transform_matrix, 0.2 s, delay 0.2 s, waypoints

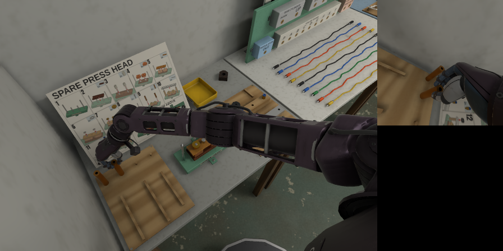R 638 -107 83, 0 0 -100, 70 72 0, 12, tips 12 25 105, 20 48 105, 5 52 105, -8 34 50, -17 34 45. Base. Camera 245 63 741, 30 -50 -81, -90 -44 -6
matrix: -0.718 0.696 -0.001 0.638 0.696 0.718 0.002 -0.107 0.001 0.001 -1.000 0.083; gripper: 0.012; thumb: 0.012 0.025 0.105; index: 0.020 0.048 0.105; middle: 0.005 0.052 0.105; ring: -0.008 0.034 0.050; little: -0.017 0.034 0.045
base: 0.000 0.000 0.000

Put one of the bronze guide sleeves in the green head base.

matrix: -0.641 0.768 0.000 0.601 0.768 0.641 0.002 -0.135 0.002 0.001 -1.000 0.145; gripper: 0.000; thumb: 0.013 0.035 0.102; index: 0.019 0.044 0.104; middle: 0.005 0.047 0.103; ring: -0.009 0.035 0.048; little: -0.018 0.034 0.043
